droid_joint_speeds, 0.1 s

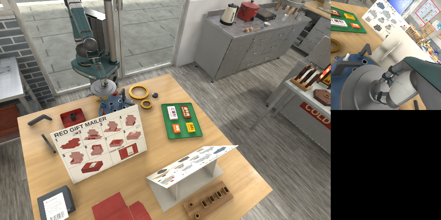R joints -53 -6 117 31 -2, 324 377 198, 2 -1 -100, 58 81 0, 19, tips 15 27 124, 24 61 126, 4 60 125. Torso joints 475. Base. Camera 980 984 1007, -63 -17 -76, -41 90 13

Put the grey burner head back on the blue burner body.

[0.02, 0.10, 0.22, -0.33, 0.01, 0.96, 0.000, 0.000, 0.000, 0.000, 0.000, 0.000, 0.000, 0.000, 0.000, 0.000, 0.000, 0.000, 0.00]
